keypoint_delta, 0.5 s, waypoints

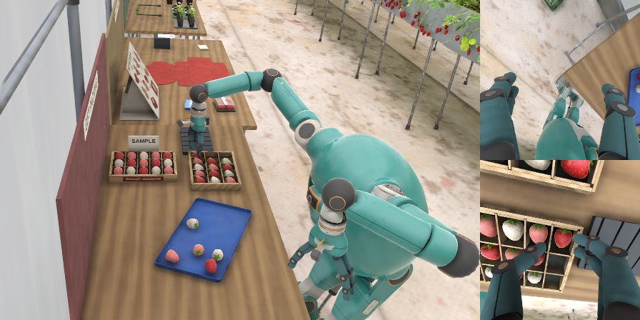R -93 960 1751, 0 100 1, -38 -1 93, 42, tips 0 -30 146, 12 29 147, -12 29 147. L 257 801 876, 0 100 0, -82 0 57, 126, tips 0 75 145, 12 -74 147, -12 -74 147. Camera 1027, 4 50 87, 100 -8 0

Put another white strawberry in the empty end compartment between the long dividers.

R505492392529499514473500484t500498500i500503500m500502500 L501500500500499501497500498
